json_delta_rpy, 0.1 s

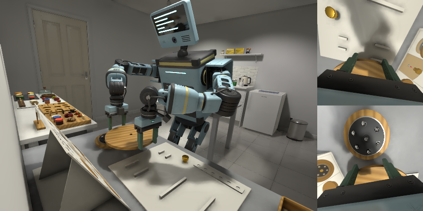R 551 -45 916, 0 0 -100, -100 -2 0, 70. L 550 203 920, 0 0 -100, 100 -1 0, 70. Base. Camera 944 634 1237, -70 -67 -25, -70 71 5

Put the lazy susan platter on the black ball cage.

{"base": {"forward": 0.3, "left": -15.5, "turn_left": -0.8}}
